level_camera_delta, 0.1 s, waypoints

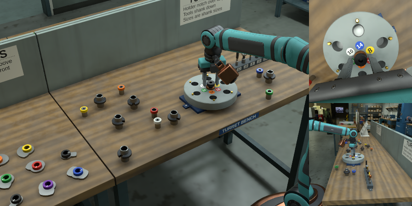R 213 1024 1559, -1 100 0, 98 1 18, 46. Base. Camera 1102, -2 59 81, 100 3 0

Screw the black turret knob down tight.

R501500499501487499500 B500500500
